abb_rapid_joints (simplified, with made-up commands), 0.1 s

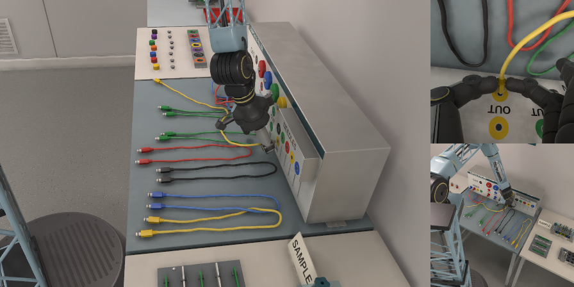R joints 17 77 -24 100 -48 -32 -41, 639 -396 898, 40 -13 -91, 32 95 0, 9, tips 0 -18 158, 30 93 176, 0 14 160, -30 94 177. Torso joints 857. Camera 35 -1026 1566, 44 65 -62, 84 -54 3
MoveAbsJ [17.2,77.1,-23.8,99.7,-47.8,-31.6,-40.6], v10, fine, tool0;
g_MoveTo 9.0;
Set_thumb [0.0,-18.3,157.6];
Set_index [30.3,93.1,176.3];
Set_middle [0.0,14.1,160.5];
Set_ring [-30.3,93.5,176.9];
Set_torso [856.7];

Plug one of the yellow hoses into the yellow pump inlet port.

MoveAbsJ [17.6,77.1,-23.5,98.9,-48.6,-31.0,-39.9], v50, fine, tool0;
g_MoveTo 0.0;
Set_thumb [0.0,-8.0,151.6];
Set_index [30.3,93.5,176.0];
Set_middle [0.0,-4.8,148.5];
Set_ring [-30.3,92.7,176.9];
